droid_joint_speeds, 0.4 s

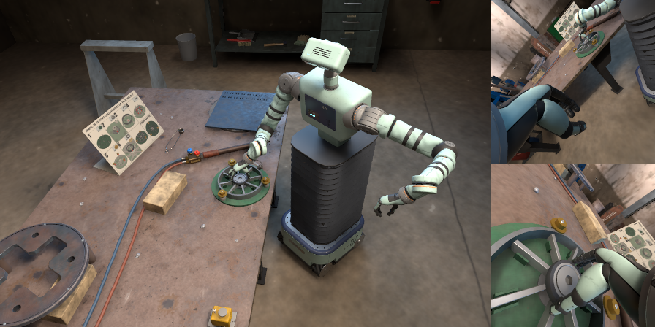R joints 27 17 -29 110 36 -132 113, 472 -170 48, -1 -4 -100, 83 -56 1, 77, tips 12 -4 105, 20 85 106, 5 85 105. L joints -33 74 51 102 145 -99 -26, 299 519 242, 0 0 -100, -64 77 0, 19, tips 13 -24 104, 18 -56 106, 3 -55 105. Torso joints 230. Base. Camera 1231 957 1361, -43 -61 -67, -78 63 -7

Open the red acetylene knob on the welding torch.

[0.05, -0.17, 0.21, 0.17, 0.16, -0.43, -0.01, 0.00, 0.000, -0.012, -0.003, 0.000, 0.004, -0.003, 0.000, 0.008, 0.000, 0.00, 0.00, 0.00, 0.00, 0.00, 0.00, 0.00, 0.76, 0.000, 0.000, 0.000, 0.000, 0.000, 0.000, 0.000, 0.000, 0.000, -0.001, 0.000, 0.000, 0.000]
